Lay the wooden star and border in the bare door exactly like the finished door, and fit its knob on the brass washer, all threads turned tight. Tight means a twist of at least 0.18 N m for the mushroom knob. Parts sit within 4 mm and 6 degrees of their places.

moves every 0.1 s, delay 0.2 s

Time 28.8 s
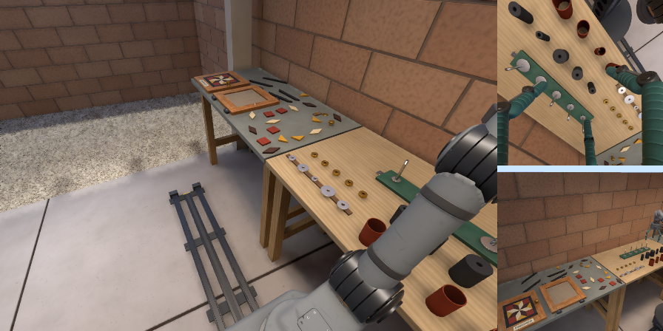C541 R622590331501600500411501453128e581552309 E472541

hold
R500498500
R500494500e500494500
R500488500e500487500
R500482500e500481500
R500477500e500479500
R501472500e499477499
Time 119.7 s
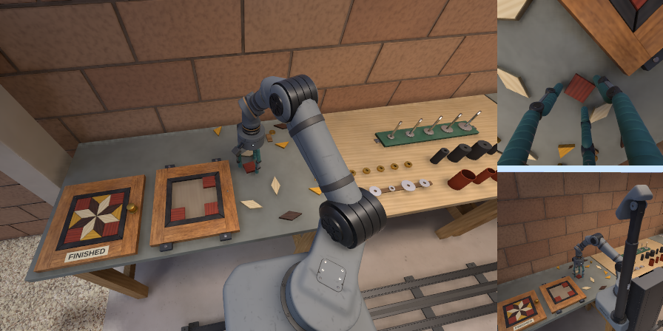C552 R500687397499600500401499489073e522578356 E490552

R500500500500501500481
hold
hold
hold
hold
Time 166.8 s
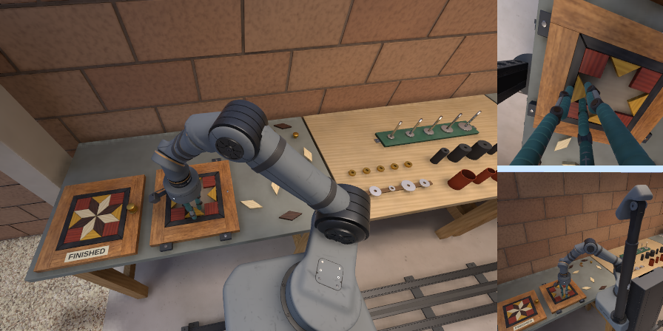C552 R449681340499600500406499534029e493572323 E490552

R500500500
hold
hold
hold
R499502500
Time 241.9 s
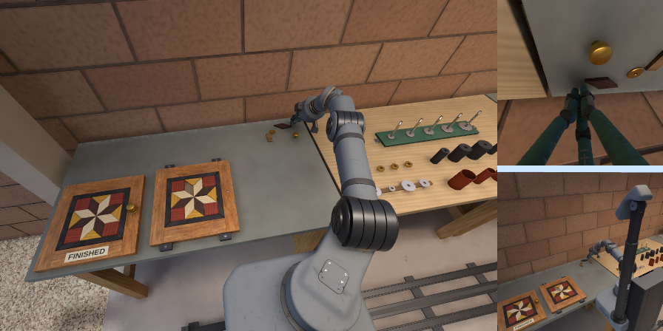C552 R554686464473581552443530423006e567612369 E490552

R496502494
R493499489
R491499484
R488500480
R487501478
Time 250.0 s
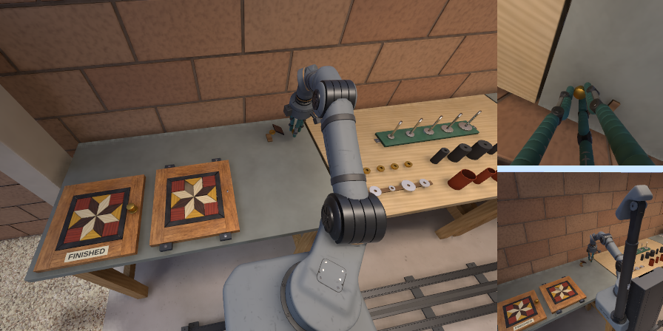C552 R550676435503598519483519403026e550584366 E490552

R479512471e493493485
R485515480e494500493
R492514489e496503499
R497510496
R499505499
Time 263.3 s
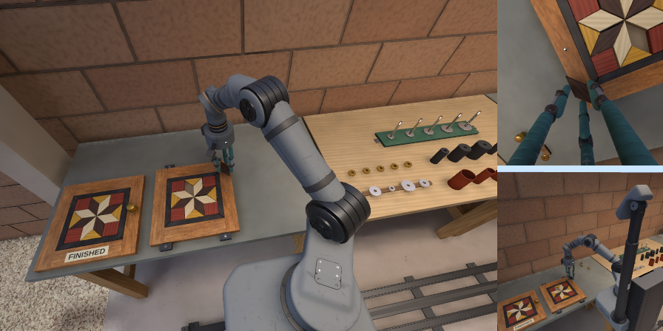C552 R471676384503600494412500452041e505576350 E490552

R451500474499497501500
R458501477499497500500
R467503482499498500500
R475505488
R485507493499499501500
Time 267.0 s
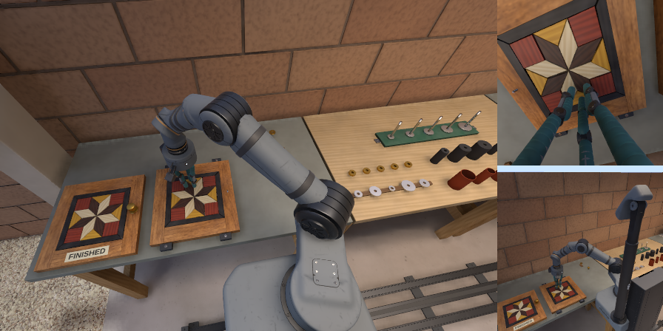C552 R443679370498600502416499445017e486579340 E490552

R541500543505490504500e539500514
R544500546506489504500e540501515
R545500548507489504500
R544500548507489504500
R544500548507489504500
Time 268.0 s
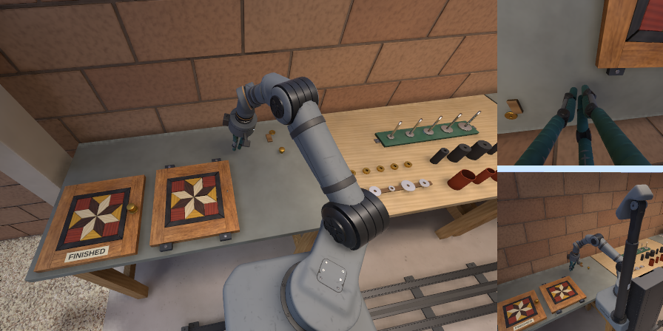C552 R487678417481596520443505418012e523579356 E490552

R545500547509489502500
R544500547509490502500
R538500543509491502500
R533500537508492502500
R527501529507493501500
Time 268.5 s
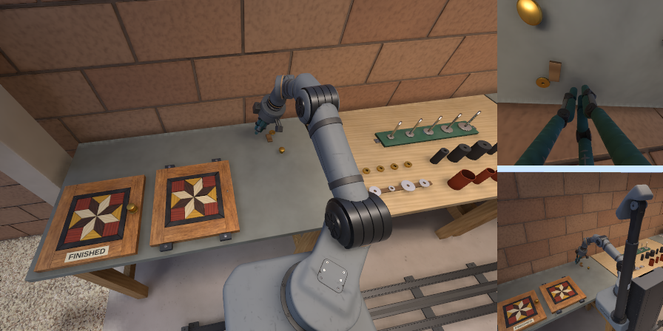C552 R511678443472591529459516410012e540589366 E490552

R520504521505495500500
R511506513504497500500
R505507507
hold
R501501501501500500500
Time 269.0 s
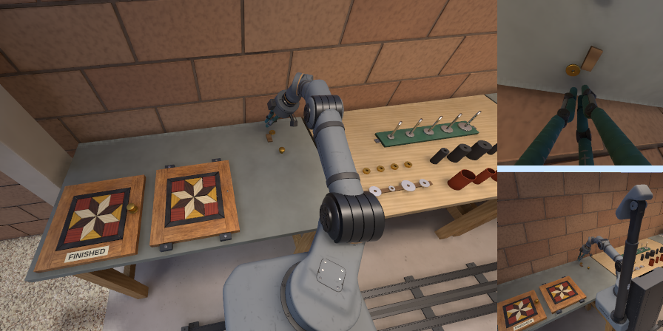C552 R522679454467588534469524408012e549600372 E490552

hold
R500500500500500500500
R500500500
hold
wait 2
R498506502
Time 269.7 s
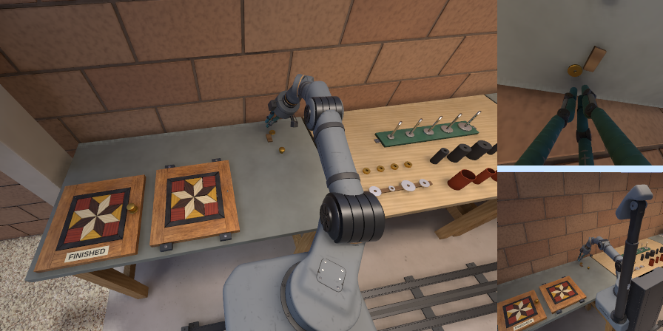C552 R523680455467588535469525408012e549601372 E490552

R497513504
R497516503
R499514501
R501510499
R501506499
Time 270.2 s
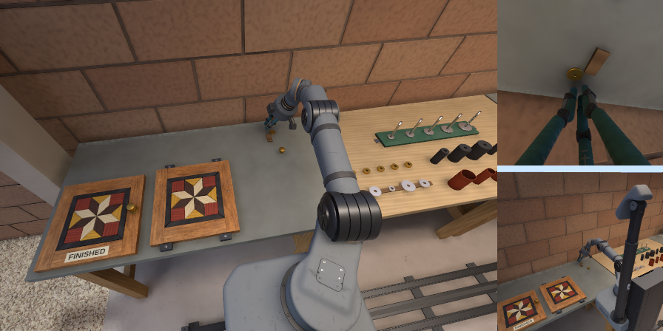C552 R522685456467588535469525408012e548605373 E490552

R503504498
R506502497
R511500497
R515500497
R517500496
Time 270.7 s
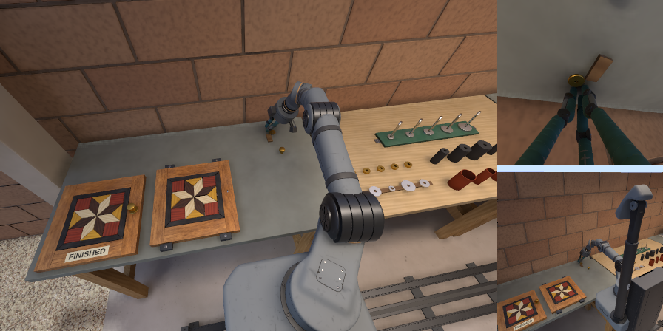C552 R524688455467588535469525408012e549607373 E490552

R517501494
R517500489e515495490
R516500484
R516500480
R514500480
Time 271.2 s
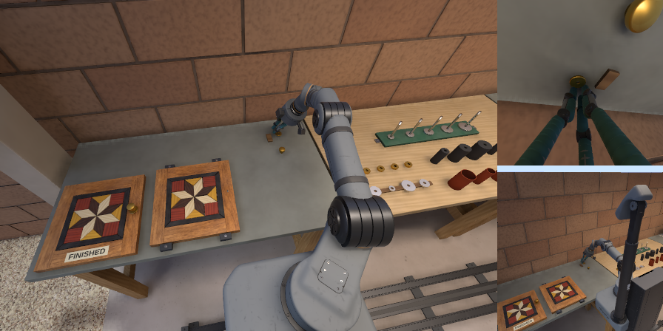C552 R532687451468588535469525408012e556604370 E490552

R512501480
R512500480
R513500479
R513500480
R511500482
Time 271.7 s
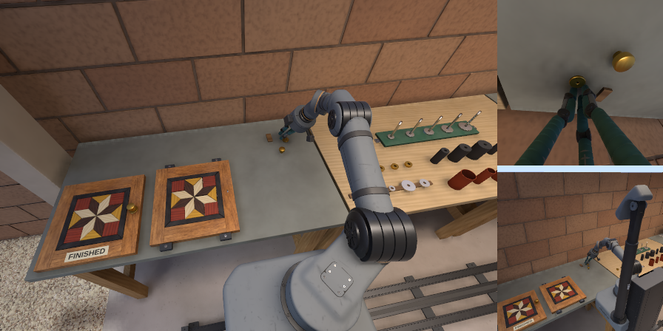C552 R539687441467588535469525409012e563598362 E490552

R509501485
R507500490
R504500494
R502501497
hold
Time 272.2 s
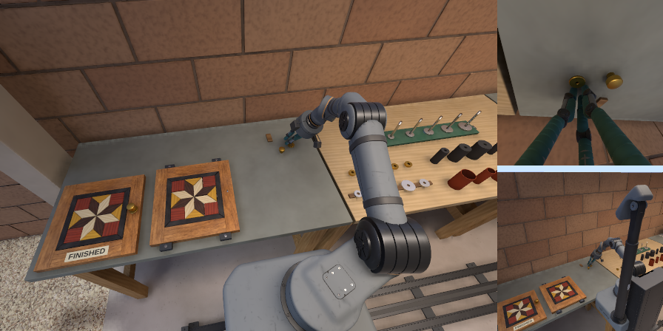C552 R545687433468588535469525408012e568594356 E490552

hold
hold
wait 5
R500495501500500500534
R500489501499501500500
R501489500496505500500
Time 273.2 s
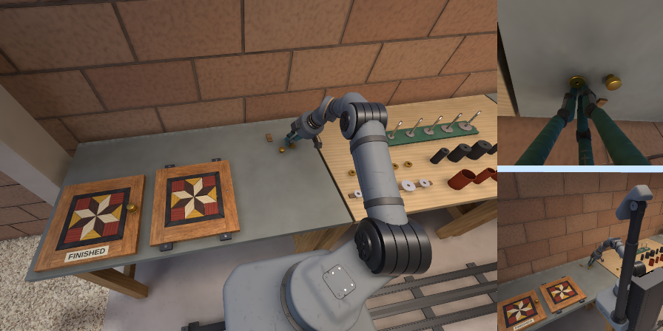C552 R545687432467588535469525408012e568594356 E490552

R501493499493510500500
R501496499490515500500
R501496499488519500500
R501495498486522499500
R502494497486524498500
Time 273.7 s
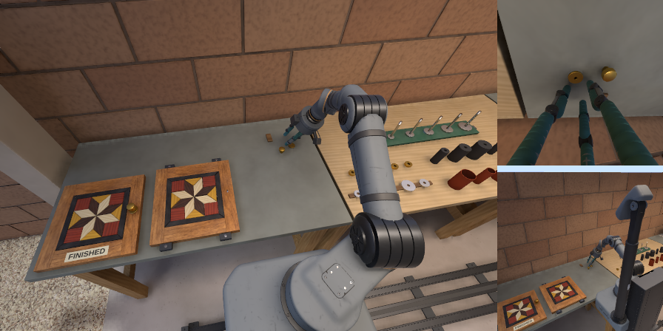C552 R545683432471591531456516412045e566589358 E490552

R503495497486525497500
R504496497487525496500
R504498496487526495500
R504500495488526495500
R504501495490523495500
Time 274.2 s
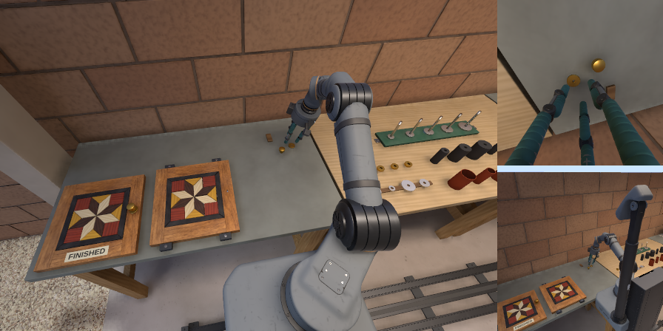C552 R547681430485597516422498437046e558586364 E490552

R504502496492520495500
R503503497494516495500
R502503498496512496500
R500503499498508497500
R501501499499505498500
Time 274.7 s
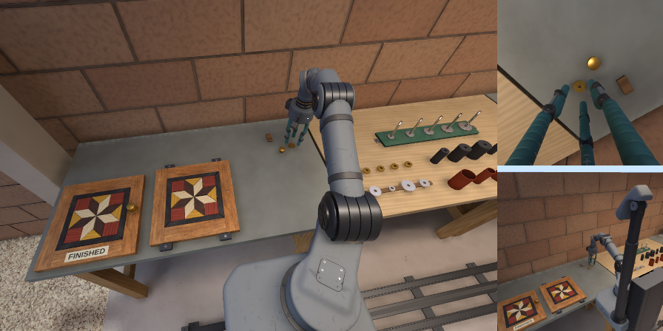C552 R549681428497600503403498474046e551590370 E490552

R500500500
R500500500
hold
hold
hold
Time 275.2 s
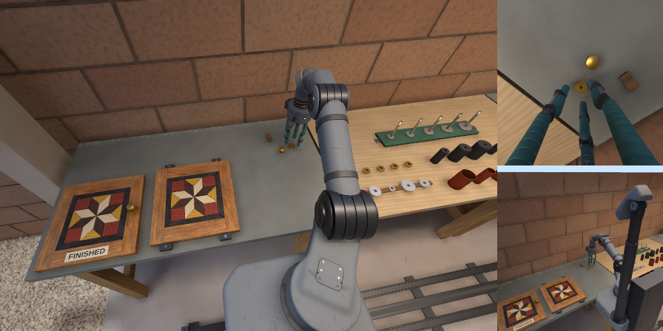C552 R549682427500600501402500483046e549591371 E490552

R499508501
R498515501
R498515501
R500511501
R501506500
R500504500
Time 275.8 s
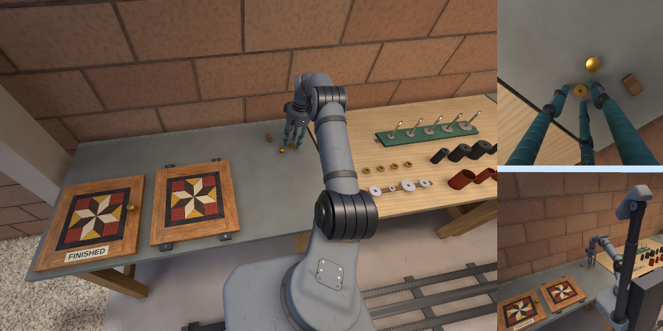C552 R548686428500600501402500482046e549594372 E490552

R500502500
hold
R500500500500500500480
hold
hold
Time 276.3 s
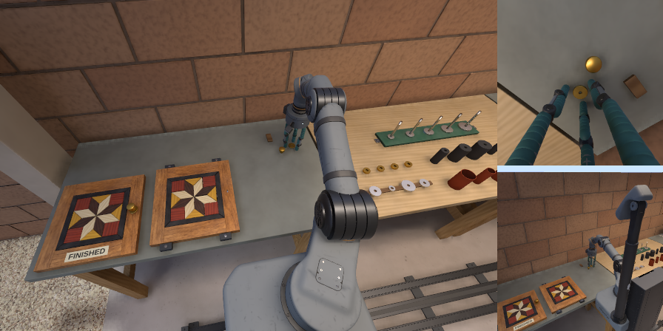C552 R549688428500600501402500482046e549595372 E490552

hold
hold
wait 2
R500500500500500500494
hold
hold
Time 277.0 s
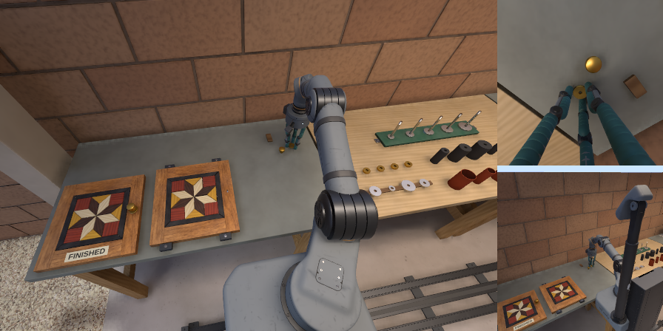C552 R549688428500600501402500482030e549595372 E490552

hold
hold
R500494500e502501499
R499488500
R495481495500503500500
R489478489499506500500
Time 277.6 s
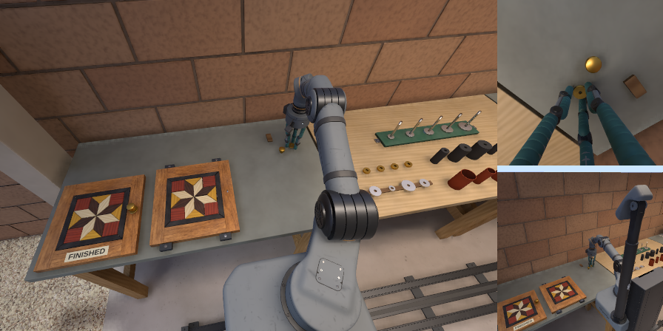C552 R549688428500600501402500482030e549595372 E490552

R478480480499510500500
R468487471499513500500
R461493463500516500500
R457497459500518500500
R456499458499519501500
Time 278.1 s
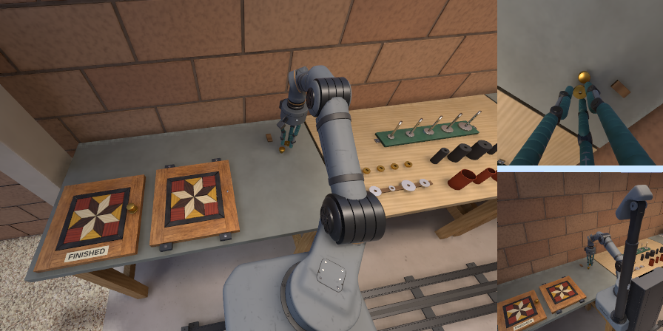C552 R539678420500600501400500496030e545583365 E490552

R456500458498519501500
R456500459499519500500
R455500459499519500500
R455500458499519501500
R456500458499519501500e478493478
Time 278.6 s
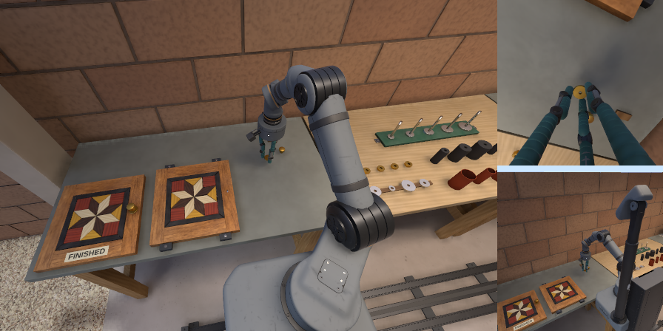C552 R516678398500600501405499530030e533571353 E490552

R456500458499519500500
R457499460499518500500
R460500464500517501500
R466500468500515500500
R473500475499512500500
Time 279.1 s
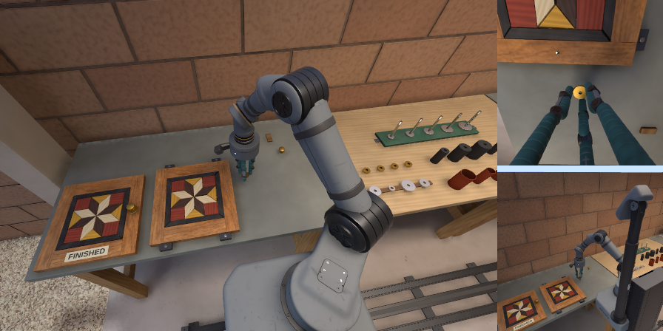C552 R492678376499600501420499561030e520566341 E490552

R479500481499509501500
R487502488500506501500
R493503493500503500500
hold
hold
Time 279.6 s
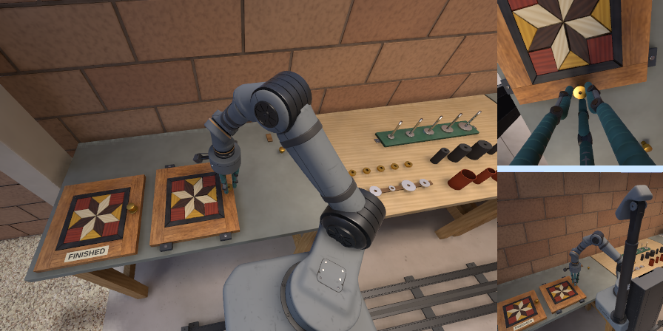C552 R478678363499600501434498575030e512565335 E490552

hold
hold
hold
hold
R500502500
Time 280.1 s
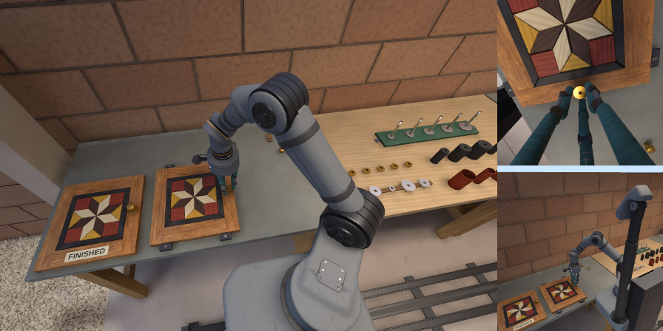C552 R477679363499600501435499576030e511565335 E490552

R499504500500501501500
R499505500
R500505500
R501505500
R500504500
hold
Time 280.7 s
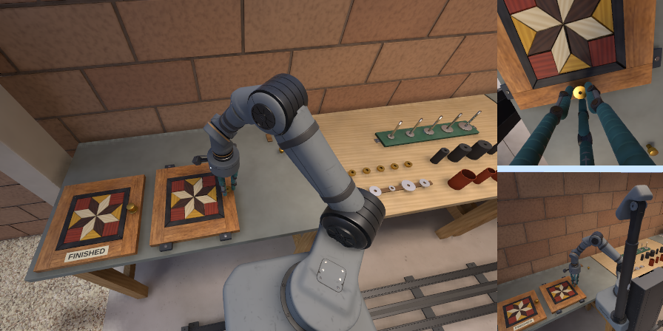C552 R477681363498600501436498577030e511566335 E490552

hold
hold
R501503500
R501505500
R501505500
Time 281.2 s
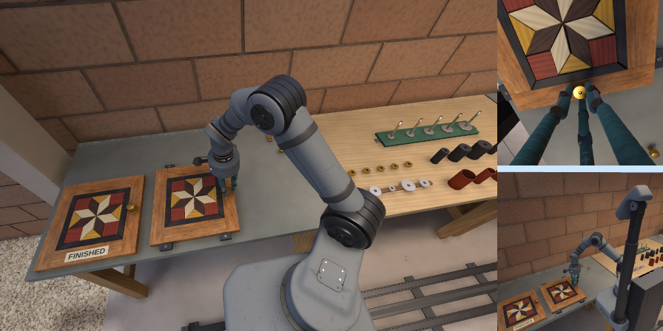C552 R477682363498600501436498577030e510567336 E490552

R501503500
hold
hold
R501501500500500499510
R501501500500500499508
hold
